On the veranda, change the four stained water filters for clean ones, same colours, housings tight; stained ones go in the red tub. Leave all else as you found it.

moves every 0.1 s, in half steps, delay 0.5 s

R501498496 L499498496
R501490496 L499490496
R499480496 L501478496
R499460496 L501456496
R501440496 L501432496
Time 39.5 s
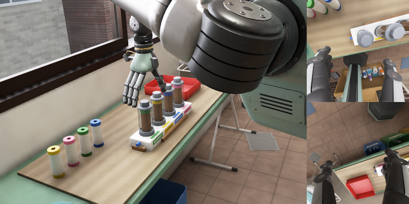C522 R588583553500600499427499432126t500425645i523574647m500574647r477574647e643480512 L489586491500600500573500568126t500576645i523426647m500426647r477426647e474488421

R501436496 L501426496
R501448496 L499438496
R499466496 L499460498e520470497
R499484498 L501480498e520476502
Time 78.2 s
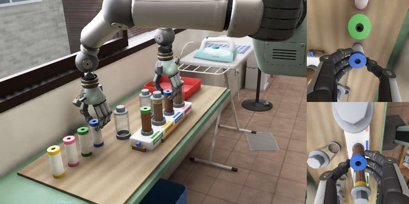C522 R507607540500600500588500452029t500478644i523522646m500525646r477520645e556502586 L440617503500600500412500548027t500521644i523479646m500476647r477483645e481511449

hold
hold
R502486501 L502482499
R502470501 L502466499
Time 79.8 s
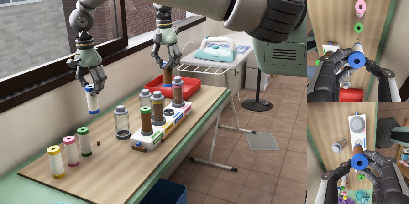C522 R507574543500600500588500452026t500482643i523522646m500525647r477503640e565479585 L441580503500600500412500548025t500519643i523479646m500476647r477495641e484490445

R511500624e525510522 L613498563e526482552
R511498622e517516520 L613498563e526490554
R512498627 L615500564t500472486i500523491m500527490e524500559
R510500626 L608504564e525506564
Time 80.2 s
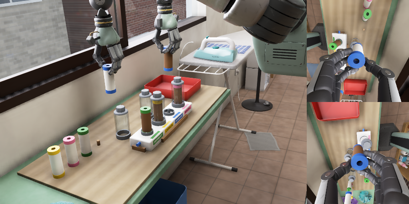C522 R509568568500600499588500452026t500482643i523522646m500525647r477502640e577474593 L459568515500600500412500548025t500518643i523478647m500476647r477497640e490478448

R509504624 L600528557
R510516620 L588558549
R508546600 L554590529
R504578576e469570514 L522608509
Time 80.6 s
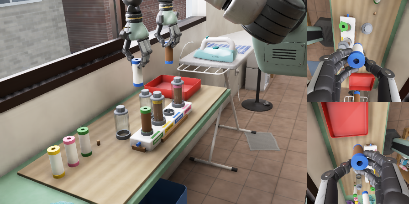C522 R511568596500600499588499452026t500482643i523522646m500525647r477502640e585476599 L483568529499600500412500548025t500518643i523478647m500476647r477497640e495475458

R504606543e475590522 L504600499
R502614513e484588520 L499572498
R504596499e486572512 L502540494e491536508
R504570495t500528486i500477491m500472490e486550504 L504514495
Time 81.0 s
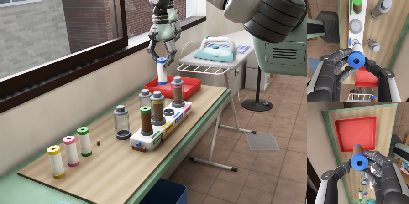C522 R514570624500600499588500452026t500482643i523522646m500525647r477502640e584480601 L505575542499600499412500548025t500518643i523478647m500476647r477497640e499479471

R504538493e489534501
R502514494
R501500496
Li500524491m500528489
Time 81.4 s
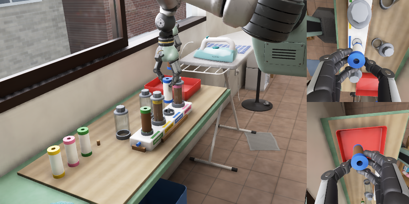C522 R514591636501600499588499452026t500482643i523522646m500525647r477502640e580497606 L508596544500600499412500548025t500518643i523478647m500476647r477497640e497492477

hold
hold
hold
hold
